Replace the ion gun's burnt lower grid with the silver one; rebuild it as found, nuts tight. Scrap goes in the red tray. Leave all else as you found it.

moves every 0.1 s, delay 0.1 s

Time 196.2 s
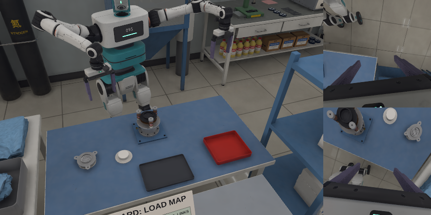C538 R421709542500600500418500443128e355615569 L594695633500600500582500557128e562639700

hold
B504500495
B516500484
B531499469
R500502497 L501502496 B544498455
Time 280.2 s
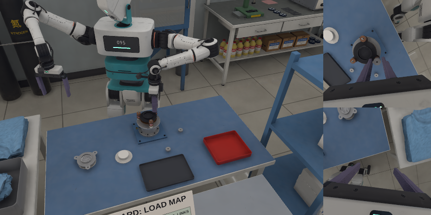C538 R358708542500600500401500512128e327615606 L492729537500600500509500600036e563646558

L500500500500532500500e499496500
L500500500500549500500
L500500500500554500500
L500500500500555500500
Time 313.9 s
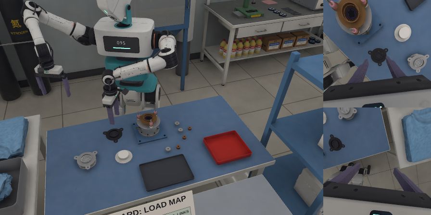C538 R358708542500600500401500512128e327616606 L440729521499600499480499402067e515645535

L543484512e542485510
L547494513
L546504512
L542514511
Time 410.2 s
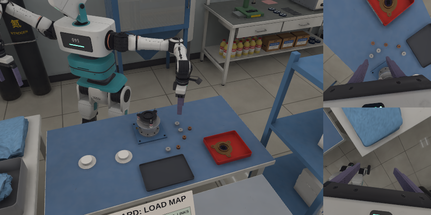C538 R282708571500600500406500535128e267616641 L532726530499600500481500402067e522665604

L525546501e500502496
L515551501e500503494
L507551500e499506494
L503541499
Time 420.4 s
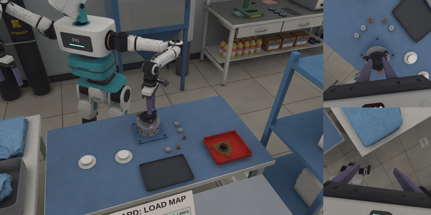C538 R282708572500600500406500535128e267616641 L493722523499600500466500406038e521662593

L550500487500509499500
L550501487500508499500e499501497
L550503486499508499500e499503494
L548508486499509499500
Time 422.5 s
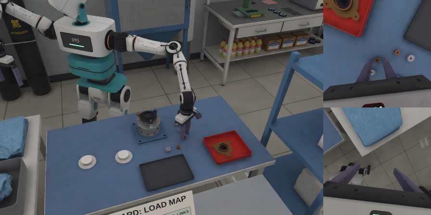C538 R282708572500600500406500535128e267616641 L533759513500600500435500424038e518661579

L500507499500501500500
L500504500
hold
hold
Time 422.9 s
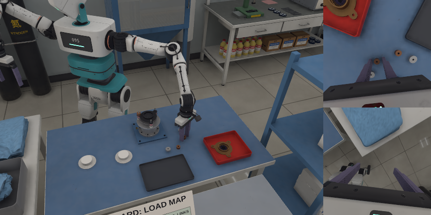C538 R282708572500600500406500535128e267616641 L533762512500600500435500424038e517661578

hold
L500500500500500500462
hold
hold
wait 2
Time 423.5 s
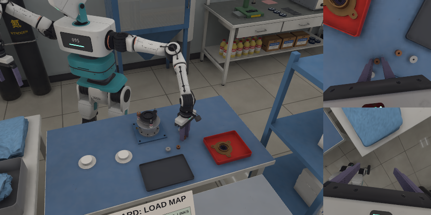C538 R282708572500600500406500535128e267616641 L533762513500600500435500424020e517661578

hold
L500495500
L500488500
L500476500
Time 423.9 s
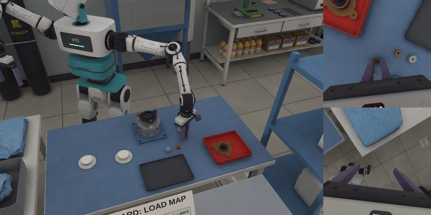C538 R282708571500600500406500535128e267616641 L533759513500600500435500424020e518661579

L499463500500502500500
L497454500500504500500e504502515
L494451500500504500500e503505514
L489452500501504500500e502502509
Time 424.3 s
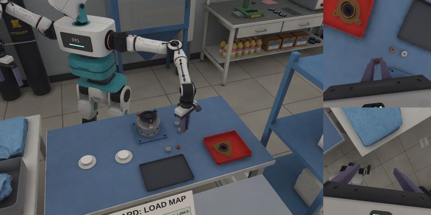C538 R282709572500600500406500535128e267616641 L532741512500600499431500427020e520662586

L484453501501504500500
L476459501501504500500
L467466501501504501500
L459477501501504501500
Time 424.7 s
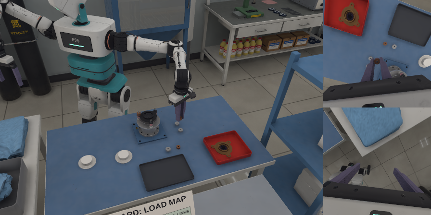C538 R282708572500600500406500535128e267616641 L522722513500600500427500432020e520662588

L453490501500504500500
L450498501500504500500
L450500501501504501500
L453504502501504501500
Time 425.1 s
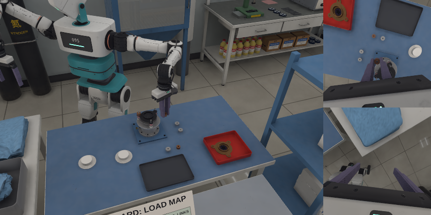C538 R282708572500600500406500535128e267616641 L501719513501600500423501436020e520661585

L457511502500504501500
L470514501
L486513500500501501500
L497509500
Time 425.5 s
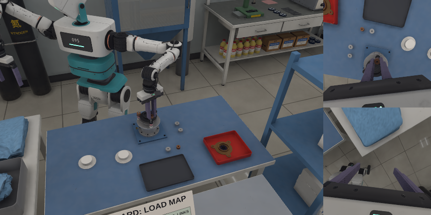C538 R282709572500600500406500535128e267616641 L487725514501600500421500439020e519660582

L501505500
L501502500
hold
hold
L501501500
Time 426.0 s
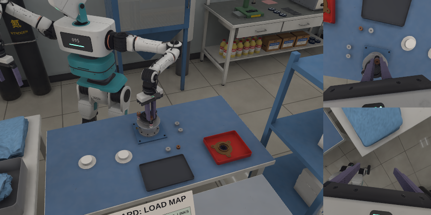C538 R282708572500600500406500535128e267616641 L487726514500600500421500439020e519660582

L501503499
L500505499
L500506500
L500506500
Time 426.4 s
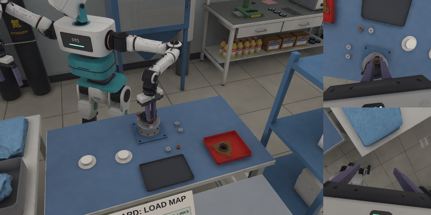C538 R282708572500600500406500535128e267616641 L487728514500600500421500439020e519660582

L500506500
L500506500
L500506500
hold
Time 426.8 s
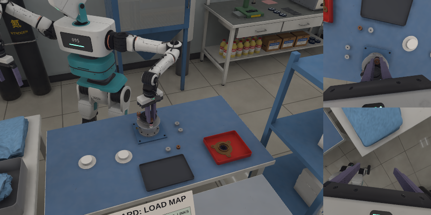C538 R282708572500600500406500535128e267616641 L487730514500600500421500439020e519660582

hold
hold
L500501500
L500499501
L500500501
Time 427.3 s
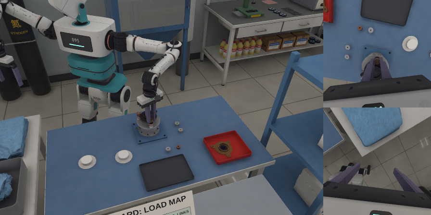C538 R282709572500600500406500535128e267616641 L487730514500600500421500439020e519660582

L499502500
L500503500
L500504500
hold
hold
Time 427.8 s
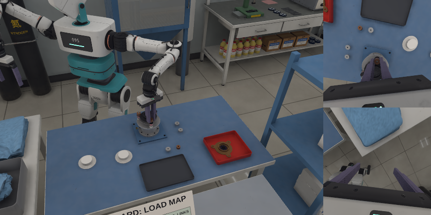C538 R282708572500600500406500535128e267616641 L487730514500600500421500439020e519660582

L500502500
L500499500
L501500500
L501502500
L500503500
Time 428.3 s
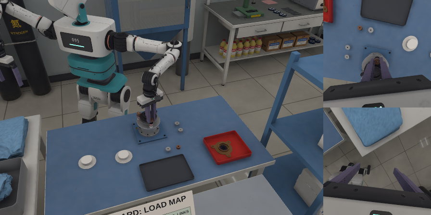C538 R282708572500600500406500535128e267616641 L487730514500600500421500439020e519660582

L500504500
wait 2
L500502500
L500499500e499503500
L499500500e499503500
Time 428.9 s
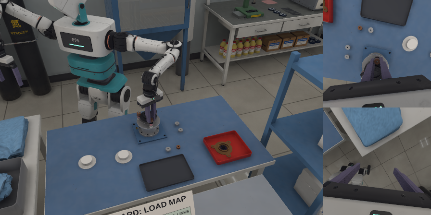C538 R282709572500600500406500535128e267616641 L487730514500600500421500439020e519660582

L499502500e499501499
L500503500
L500503500
L500502500
